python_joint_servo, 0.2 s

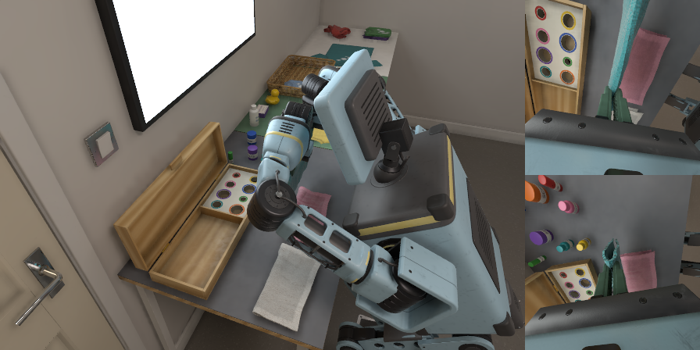R joints 155 55 -88 117 -67 103 -26, 438 -252 194, 8 0 -100, -100 0 -8, 4. L joints 148 3 -81 89 108 -99 0, 441 -64 194, 9 -1 -100, -100 -1 -9, 6. Torso joints 260. Base. Camera 205 764 899, 28 -71 -64, -93 -36 -2
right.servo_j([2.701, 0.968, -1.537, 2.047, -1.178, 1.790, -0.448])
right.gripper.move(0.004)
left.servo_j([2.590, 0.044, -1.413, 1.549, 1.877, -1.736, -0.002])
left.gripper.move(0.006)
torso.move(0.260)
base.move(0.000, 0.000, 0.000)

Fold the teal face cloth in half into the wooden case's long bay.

right.servo_j([2.701, 0.971, -1.537, 2.049, -1.180, 1.790, -0.449])
right.gripper.move(0.002)
left.servo_j([2.590, 0.042, -1.413, 1.547, 1.877, -1.737, -0.002])
left.gripper.move(0.007)
base.move(0.000, 0.026, 0.000)
